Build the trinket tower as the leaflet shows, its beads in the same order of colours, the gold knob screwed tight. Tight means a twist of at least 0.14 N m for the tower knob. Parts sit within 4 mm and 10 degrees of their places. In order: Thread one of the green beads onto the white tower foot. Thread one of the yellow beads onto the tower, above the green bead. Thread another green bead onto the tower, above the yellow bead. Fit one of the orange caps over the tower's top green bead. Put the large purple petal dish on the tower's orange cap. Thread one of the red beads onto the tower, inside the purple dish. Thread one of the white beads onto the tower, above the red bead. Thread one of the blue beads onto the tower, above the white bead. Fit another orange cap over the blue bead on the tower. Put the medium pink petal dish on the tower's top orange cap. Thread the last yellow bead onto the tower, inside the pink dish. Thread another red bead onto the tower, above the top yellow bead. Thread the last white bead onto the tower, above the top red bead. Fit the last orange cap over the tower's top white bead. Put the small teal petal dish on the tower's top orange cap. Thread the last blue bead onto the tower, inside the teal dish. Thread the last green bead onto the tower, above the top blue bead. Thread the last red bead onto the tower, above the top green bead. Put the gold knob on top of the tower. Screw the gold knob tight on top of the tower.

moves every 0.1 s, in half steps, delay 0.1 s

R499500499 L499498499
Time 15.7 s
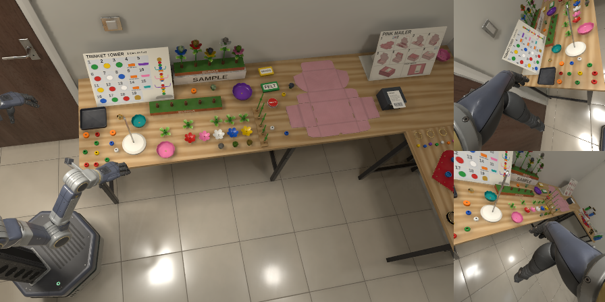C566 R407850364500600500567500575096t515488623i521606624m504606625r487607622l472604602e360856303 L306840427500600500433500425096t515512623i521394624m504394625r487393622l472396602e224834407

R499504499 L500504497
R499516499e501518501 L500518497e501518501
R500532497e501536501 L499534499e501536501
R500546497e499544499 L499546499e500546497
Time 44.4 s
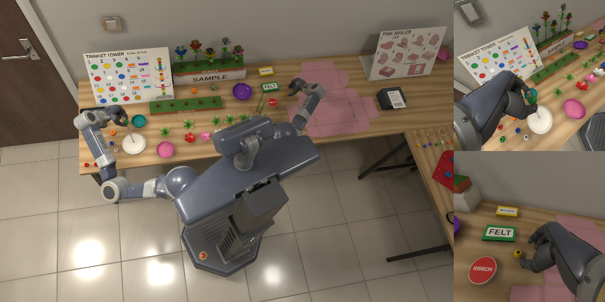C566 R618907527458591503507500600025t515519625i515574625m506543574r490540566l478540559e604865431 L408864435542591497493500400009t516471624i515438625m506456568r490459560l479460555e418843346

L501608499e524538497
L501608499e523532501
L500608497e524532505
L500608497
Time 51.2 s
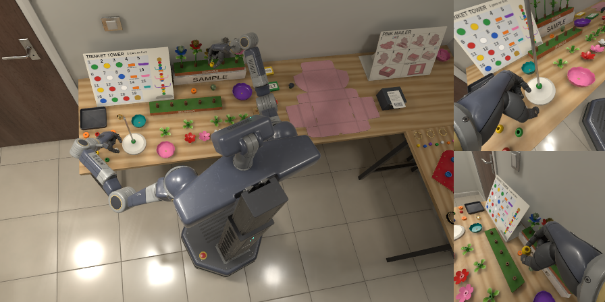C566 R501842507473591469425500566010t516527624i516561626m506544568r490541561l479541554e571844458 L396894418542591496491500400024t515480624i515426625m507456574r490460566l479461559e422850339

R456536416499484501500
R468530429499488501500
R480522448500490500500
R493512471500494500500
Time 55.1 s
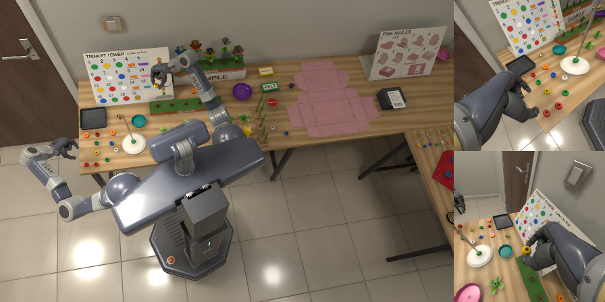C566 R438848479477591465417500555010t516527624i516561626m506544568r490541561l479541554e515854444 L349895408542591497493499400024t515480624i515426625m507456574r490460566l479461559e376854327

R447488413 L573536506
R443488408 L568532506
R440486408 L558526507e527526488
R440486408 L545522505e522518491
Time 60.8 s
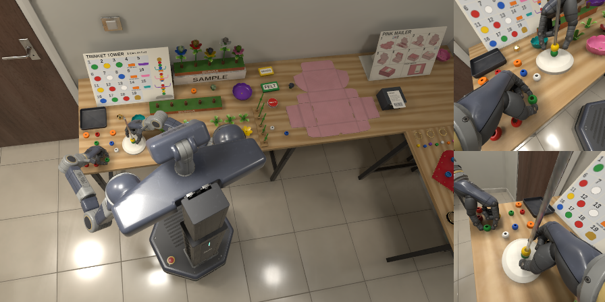C566 R409906435477591465417500555030t515516625i515577626m506543573r491540564l479541557e515876414 L377918410542591497493500400011t516473624i516437626m507456573r490460566l479461559e395869322

R504496502r500500502l500499501 L504496499t500492498i501507498m500500497r500500497
R508478509 L504476499i501507498m500500497r500500497l501499497
R513460518500502500500l500499502 L504452502t500494498i501506498m500500497r500500497e488490492
R527450530500508500500 L507432505t500496499i500504499m500500497r500499498l500499498e482486492
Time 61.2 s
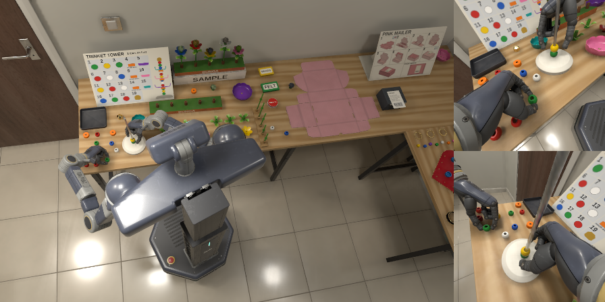C566 R409903437476591465417500556030t515516625i515577626m506543574r491540566l478540558e515876415 L377915410542591497493499400009t516472624i516438625m507456569r490460561l479461555e394869321

R539450543500514500500 L512420510e479486498
R553466555500522500500 L522414518e477484505
R562486562500532500500 L526410525e473480512
R567498564500536500500 L530408530i501505499e467476517
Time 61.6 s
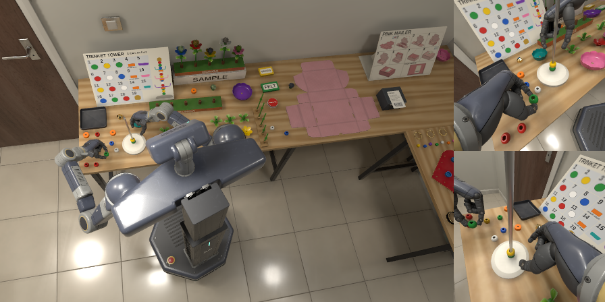C566 R418895447472591468425500566030t515516625i515577626m506543574r491540566l478539560e519877413 L380898413542591497494500400010t515472624i515438625m507456567r490459560l479460554e389865322

R567500564500536500500 L533408530t501495499e465474521
R567500564500536500500 L533408530t501494499i501506498r500499499e463470525
R565500565500536500500 L531408528t501493499i501507498m500500499l500499499e462466529
R564500564501536499500 L530408530m500499498r499499498e462462535
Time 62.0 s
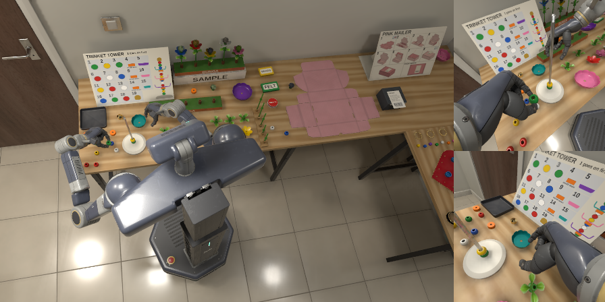C566 R432895462464590477446500584030t515516625i515577626m506543574r491540566l478539560e523879407 L387878419542591497493499400010t516472624i516439625m507456567r490459560l479460554e381859327

R564500564501536499500 L531408531l500499499e462458538
R565500562500536500500 L530408530l500500499e463456542
R565500562500536500500 L531408528e465452545
R565498562500536500500 L533410530e468448548
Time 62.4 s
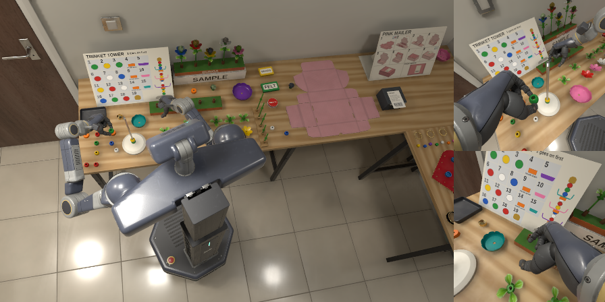C566 R446895476459591488471500596030t515516625i515577626m506543574r491540566l478539560e525880405 L393858426542591497494499400010t516472624i516439625m507455565r490458558l478459553e373849336

R562500562500536500500 L534418531e475450550
R564500564500536500500 L534446534e487466545
R562500562501536499500 L531474531e496480537
R562500562501536499500 L520492519e499492520
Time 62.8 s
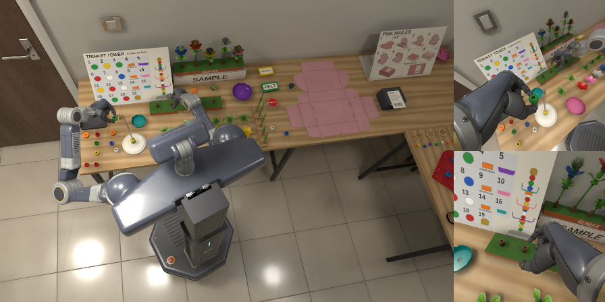C566 R459895491457591499498500600030t515516625i515577626m506543574r491540566l478539560e525879406 L400844433542591497493499400010t516472624i516439625m507455565r490458558l478459552e369840346

R561504561500536500500
R561510561501536501500
R557516556500536500500
R553522552501534499500
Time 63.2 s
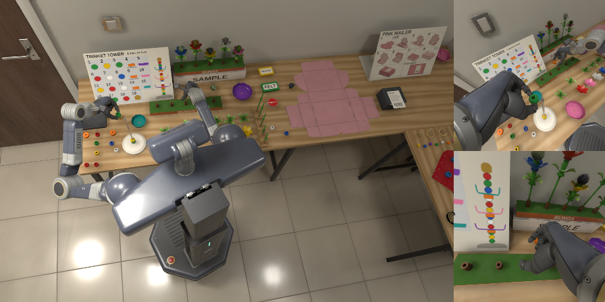C566 R473897505459590510525500597030t515516625i515577626m506543574r491540566l478539560e525878410 L401843435542591497493499400010t516472624i516439625m507455565r490458558l478459552e369840346

R545526546501532499500
R538526538500526500500
R531522531500522500500
R526520522501518499500
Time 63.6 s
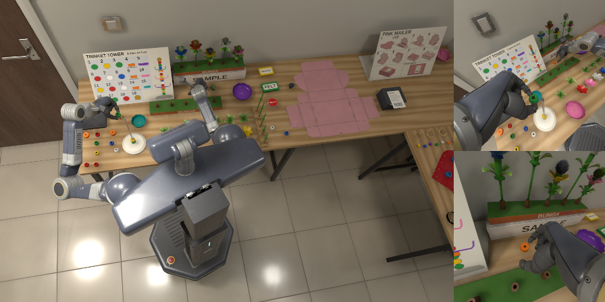C566 R482903515462591519546501589030t515516625i515577626m506543574r491540566l478539560e524877413 L401843435542591497493500400010t516472624i516439625m507455565r490458558l478459552e369840346

R519516518501514499500
R514514512500510500500
R510510507500506500500
R507506505500504500500
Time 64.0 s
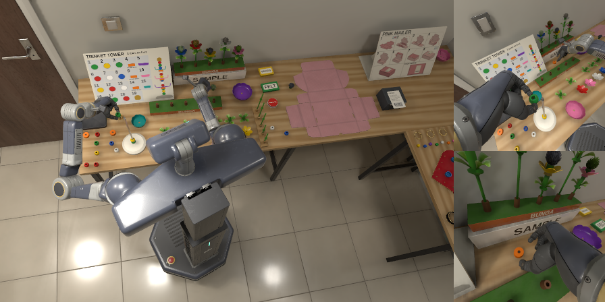C566 R486907519464591523554500584030t515516625i515577626m506543574r491540566l478539560e523876415 L401843435542591497493500400010t516472624i516439625m507455565r490458558l478459552e369840346

R506502503
hold
hold
hold
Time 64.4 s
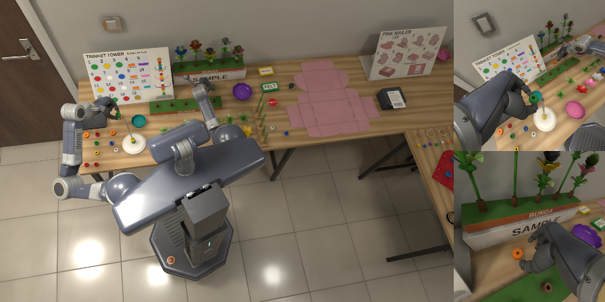C566 R486907520465591523555500584030t515516625i515577626m506543574r491540566l478539560e523876415 L401843435542591497493500400010t516472624i516439625m507455565r490458558l478459552e369840346

hold
hold
R500498497 L500500497
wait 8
L513500499
L524500500
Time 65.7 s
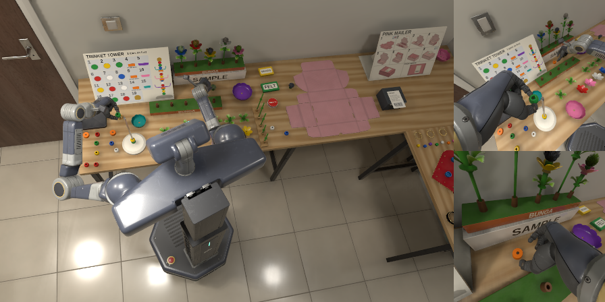C566 R486907520465591523555500584030t515516625i515577626m506543574r491540566l478539560e523876415 L402843435542591497493500400010t516472624i516439625m507455565r490458558l478459552e369840346

L530502500
L524504500
L516504499t501495499i500504499
L510504499t502496499m500501501r500500501l501500501
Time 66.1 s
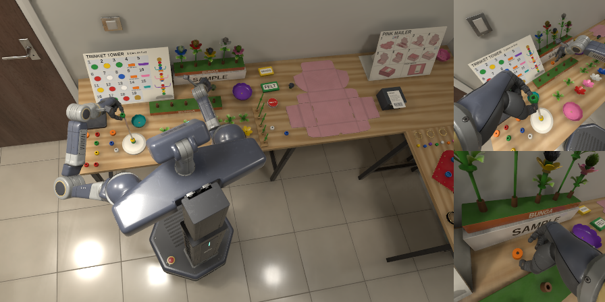C566 R486907520465591523555500584030t515516625i515577626m506543574r491540566l478539560e523876415 L407844435542591497494499400010t516472624i516439625m507455565r490458558l478459552e370841347

L504506499m500501502
L501506499t500496499r500500502l501501502
L500508497
L501510499
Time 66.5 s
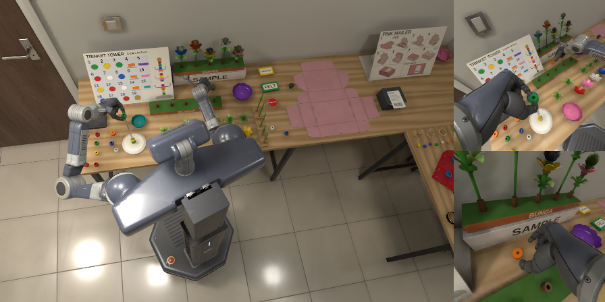C566 R486907520465591523555500584030t515516625i515577626m506543574r491540566l478539560e523876415 L407846435542591497493499400010t517472624i515438625m507456567r490458560l479460554e370842347

L501514499
L501518499
L501512499
L501504499
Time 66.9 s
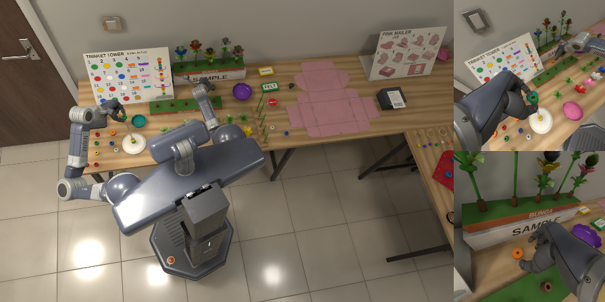C566 R486907520465591523555500584030t515516625i515577626m506543574r491540566l478539560e523876415 L407849435542591497493500400010t517472624i515439625m507456567r490458560l479460555e371844346

hold
hold
R494514503 L501524499
R487532507 L501552499e514528482
R483540508 L501574499e521538475
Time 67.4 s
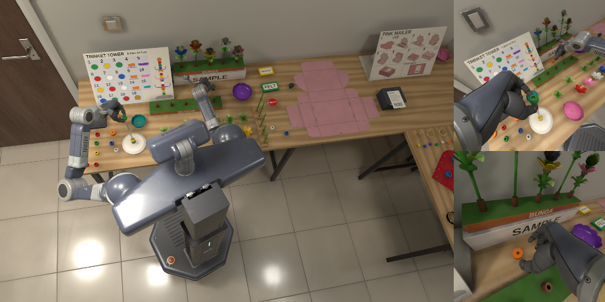C566 R485910520465591523555500584030t515516625i515577626m506543574r491540566l478539560e523876416 L407853435542591497493499400010t516473624i515439625m507456567r490458560l479460555e373848344

R484540509 L501586499e528544474
R488534508 L501592499e534548475
R493524504501502501500 L501594499e534544477
R496510501 L501592499e532540479
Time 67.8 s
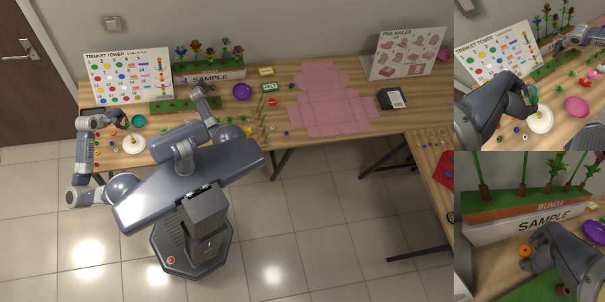C566 R482918523464591523555500583030t515516625i515577626m506543574r491540566l478539560e521875417 L407875435542591497493499400010t516473624i515439625m507456567r490458560l479460555e380857339

L500592500e533536480
L500592500e535532485
L501588499e532528487
Rt500501500 L501570499e524522491
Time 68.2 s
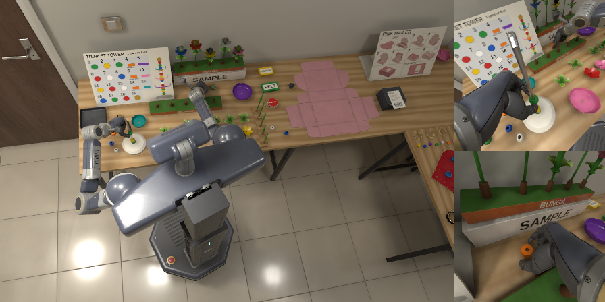C566 R482918523464590524556500583030t515516625i515577626m506543574r491540566l478539560e521875418 L407892435542590497493500400010t516473624i515439625m507456567r490458560l479460555e387864335

L500548500e516514496
Ri500500499 L500524500501500501500e507506499
L501506499
hold
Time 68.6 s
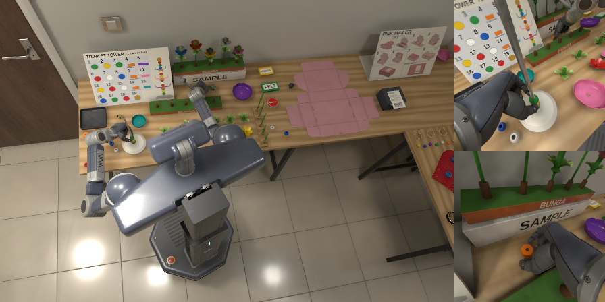C566 R482918523464590524556500583029t515516625i515577625m506544574r491540566l478539560e521875418 L407901435542591497493500400010t516473624i515439625m507456567r490458560l479460555e389866334

Rt500501499
hold
hold
Rt500505500i500496500 Lt500497500i500502500
Rt500504501 Lt500499500i500500501
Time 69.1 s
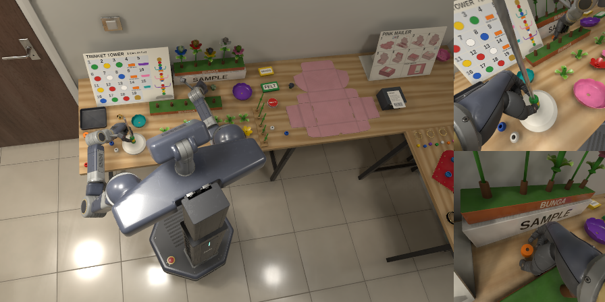C566 R481918523464590524556500583029t515516624i515577625m506544574r491540566l478539560e521875418 L407901435542591497493500400010t516473624i515439625m507456567r490458560l479460555e389866334

Rt500504501i500496501 Lt500502500i500499500
Rt500504500i500496500 Lt500503499i500497499
Rt500505500i500495500 Lt500504500i500496499
Rt500505500i500494500 Lt500507500i500490500m500500502r500501501l500500501
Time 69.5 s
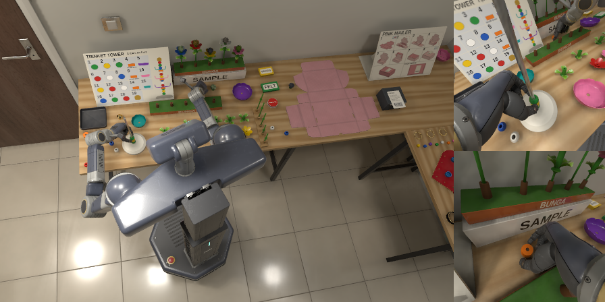C566 R481918523464590524556500583024t516519625i515572625m506544574r491540566l478539560e521875418 L407901435542591497493500400014t516475624i515437625m507456567r490458560l479460555e389866334

Rt499505500 Li500490500r500500502l500501502
Rt499506500i500495500 Lt499503500m500500502r500500502l500501504
Rt499506500i500494500 Lm499500505r500500502
Rt499507500i500494500 Lr500500502
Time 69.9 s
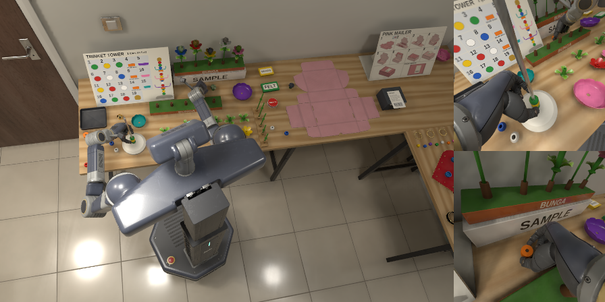C566 R481918523464590524556500583018t516522625i515567626m507544574r491540566l478539560e521875418 L407901435542591497493500400024t516481624i515426625m507456569r490459562l478461558e389866334

Rt499506499i500496499r500500499l501500499 Lr500500502l501500501
Rt499509497i501493497m500500497r500500497l501500497 Lm500500502r500500502
R503490497 L497490500
R503466497t500512498i502491498m500500497r500500497l500500497 L489474500r500501501
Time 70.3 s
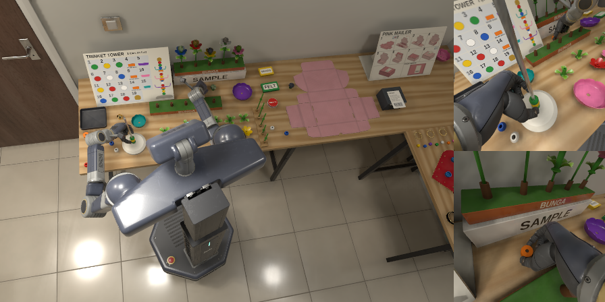C566 R481918523464590523556500583016t516524625i515565625m507544573r491540564l479539558e521875417 L407901435542591497493500400025t515481624i515426625m506456574r490459565l479461559e389866335

R493440490501494499500t501510499i501491499m500500497r499500497l500500498 L482458495r500501501
R483428475500488500500t501507499i501493499m500500497l500500498e508500500 L475448488500498500500
R469432458500482500500m500500497r500501498l500501498 L469444475500492500500
R457438444500474500500l500501499 L465446456500488500500
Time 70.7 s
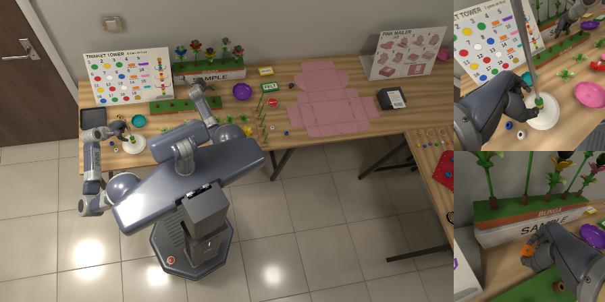C566 R479906519463590522551500586015t515525625i515566626m507544569r490540561l479540555e523876416 L402892434542591498495500400025t515481624i515426625m506456574r490460566l479461559e386864333

R448444434500470500500 L463450442500486500500
R446446433500470500500t501508498i501492498 L463454433501484499500e507502445
R445448431500468500500t501509498i501491498 L470464438500484500500
R446446433500468500500t501510498m500500499r499501499l500500499 L478474452499488499500
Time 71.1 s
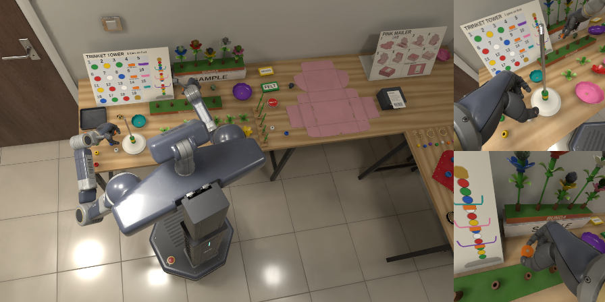C566 R467894505460591514531499595015t515524625i515565626m507544568r490541560l478540554e523877412 L394882422542591504507501400025t515481624i515426625m506456574r490460566l479461559e388864322

R448446434499468501500t501511498i501490497m500501498r499501498 L487482471499492499500
R448448434499468501500l500500498
R446446433500468500500t501510498m500500498r500501498 L500498497
R446446433500468500500t501509498i501491498
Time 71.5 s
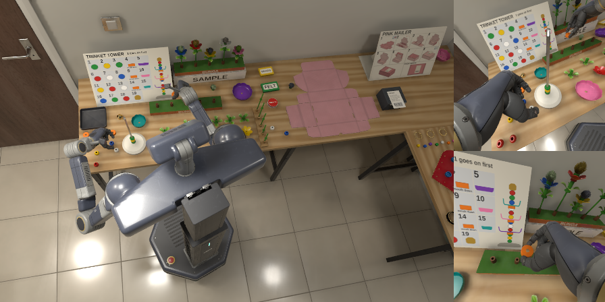C566 R455882490458590504507500600016t515525625i515565626m507545566r490542558l478541553e521877412 L392879417542591505512500401025t515481624i515426625m506456574r490460566l479461559e389865319

R446446433500468500500t501510498
R446446433500470500500t501509498e487484533
R445446434497470500500t501507499i501493499m500500501r500500501l501500501
R446446435499468501500m500500502r500499502
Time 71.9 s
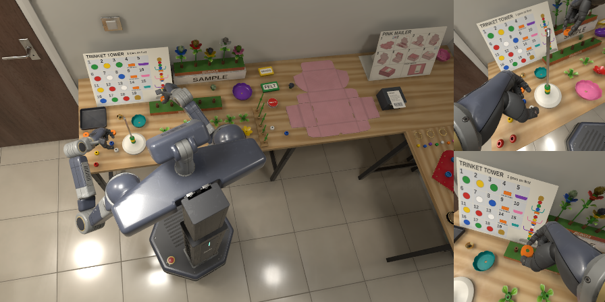C566 R443870475458591494484499599015t516525625i515566626m507544565r490542558l478541552e518874419 L392879417542591505511500401025t515481624i515426625m506456574r490460566l479461559e389865319

R446446433500468500500l501500502
R446448433500468500500t500508499i501491498m500500502
R446446433500468500500t500507499i501492498
R446446433499468501500t500508499i501491498
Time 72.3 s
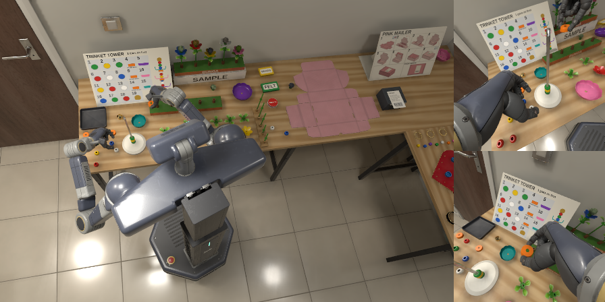C566 R431859460461591484461500592015t516525625i515566626m507544567r490542560l479540554e511869426 L392879417542591505511500401025t515481624i515426625m506456574r490460566l479461559e389865319

R446446433499468501500t501509498
R446446433500470500500t501510498i502490497m500500499l500500499
R453452440500474500500t500509498i501491498r500500499
R464462455499478501500t500507499i501493498
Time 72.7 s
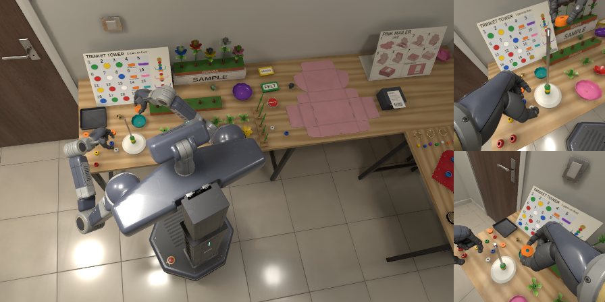C566 R419848445466591476441500581015t516525625i515565626m507544567r490541560l479540554e500861432 L392879417542591505511500401025t515481624i515426625m506456574r490460566l479461559e389865319

R479476471499486501500m499500501r500500501l500500501
R493490487
hold
hold
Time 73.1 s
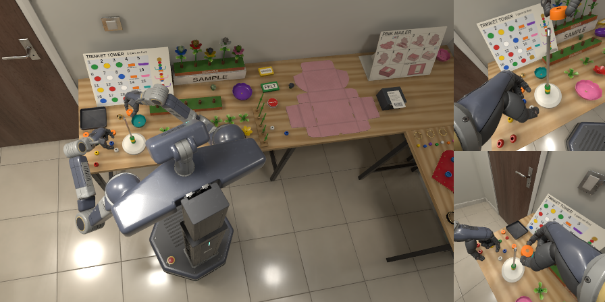C566 R415844440468591472434500575016t516524625i515566626m506544567r490541560l478540554e497859433 L392879417542591505511500401025t515481624i515426625m506456574r490460566l479461559e389865319

R503498500
hold
hold
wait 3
R491498490
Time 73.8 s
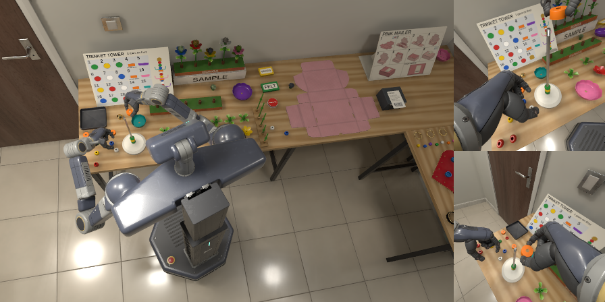C566 R415843440468591472434500575016t516524625i515566626m506544567r490541560l478540554e497859433 L392879417542591505511500401025t515481624i515426625m506456574r490460566l479461559e389865319

R478498479e489490502
R476502476
R478506479
R486510485
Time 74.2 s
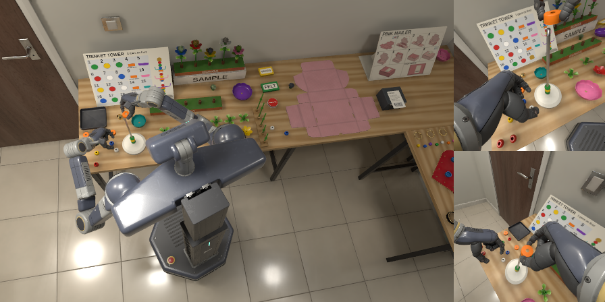C566 R410844436468591472434500575016t516524625i515566626m506544567r490541560l478540554e495858433 L392879417542591505511500401025t515481624i515426625m506456574r490460566l479461559e389865319

R496514493
R501514499
R503512500
R503510500
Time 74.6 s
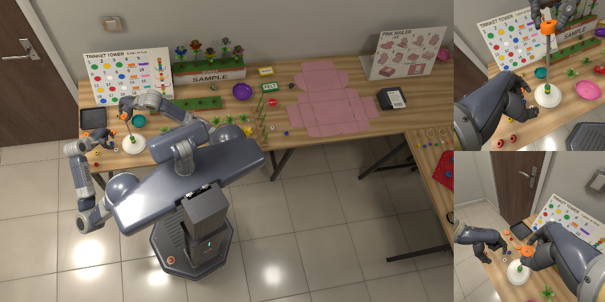C566 R409847435468591472434500575016t516524625i515566626m506544567r490541560l478540554e495859432 L392879417542591505511500401025t515481624i515426625m506456574r490460566l479461559e389865319

R503510500
R503510500
R503510497
R503508497
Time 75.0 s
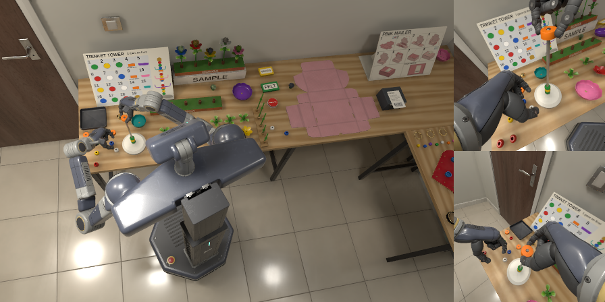C566 R409850435468591472434500575016t516524625i515566626m506544567r490541560l478540554e497861430 L392879417542591505511500401025t515481624i515426625m506456574r490460566l479461559e389865319

R503512500
R503536500
R503562500
R504586499
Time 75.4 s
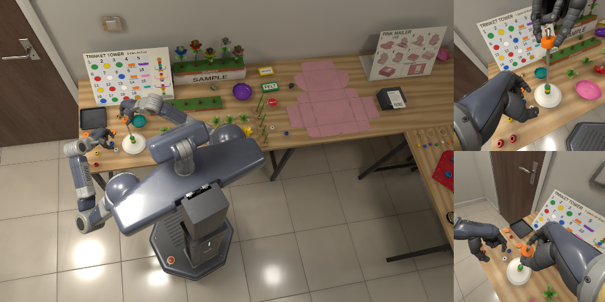C566 R409858435468591472434500575016t516524625i515566626m506544567r490541560l478540554e500865427 L392879417542591505511500401025t515481624i515426625m506456574r490460566l479461559e389865319

R503598497
R501602499
R503602500
R503602500
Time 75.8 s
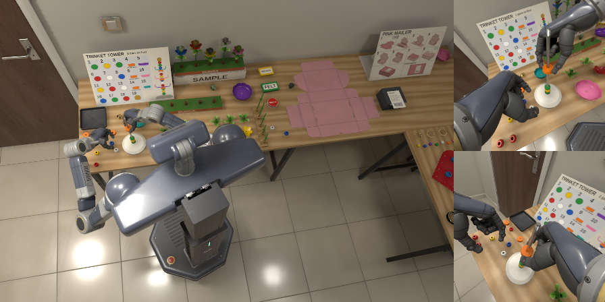C566 R409880435468591472434500575016t516524625i515566626m506544567r490541560l478540554e509874416 L392879417542591505511500401025t515481624i515426625m506456574r490460566l479461559e389864319

R501600499e534522466
R503582500
R503558500
R501528499
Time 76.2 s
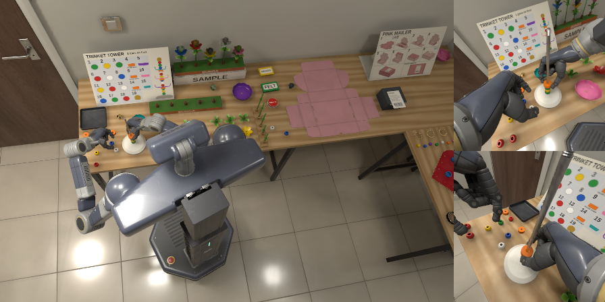C566 R409898435468591472434500575016t516524625i515566626m506544567r490541560l478540554e515877410 L392879417542591505511500401025t515481624i515426625m506456574r490460566l479461559e389865319

R503508497t502508498m500500501
hold
R503498500
Rt500505499i500494499
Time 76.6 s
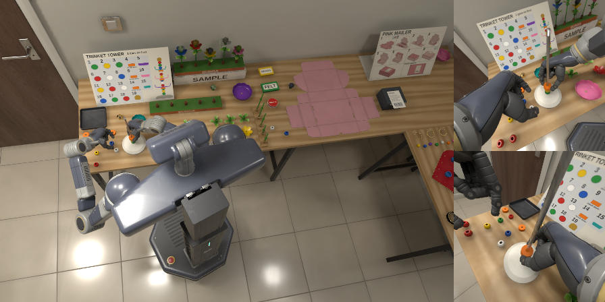C566 R409899435468591472434500575015t517525625i515566626m506544568r490541560l478540554e515878410 L392879417542591505511500401025t515481624i515426625m506456574r490460566l479461559e389865319

R503498500500498500500t499502500i500498500
Rt499499500i500501500
Rt500498500i501502500
R503494500500498500500t500497500i500503500
